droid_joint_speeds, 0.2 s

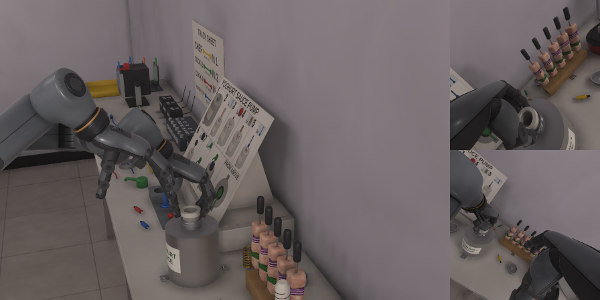R joints 90 101 -56 138 92 -79 64, 475 -207 1131, 0 0 -100, 100 0 0, 96, tips 17 -13 122, 29 106 123, 6 107 125, -18 107 121. L joints 72 35 -58 104 46 -88 67, 607 -35 983, 1 1 -100, -99 15 -1, 38, tips 18 -16 124, 26 -71 125, 6 -70 125, -14 -63 121. Torso joints 573. Camera 417 -1247 1600, 20 91 -36, 97 -23 -3

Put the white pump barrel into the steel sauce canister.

[0.00, 0.00, 0.00, 0.00, 0.00, 0.00, 0.00, 0.00, 0.000, 0.000, 0.000, 0.000, 0.000, 0.000, 0.000, 0.000, 0.000, 0.000, 0.000, 0.000, -0.07, -0.01, -0.05, 0.00, -0.07, 0.06, 0.01, 0.76, 0.000, 0.000, 0.000, 0.000, 0.000, 0.000, 0.000, 0.000, 0.000, 0.000, 0.000, 0.000, 0.000]
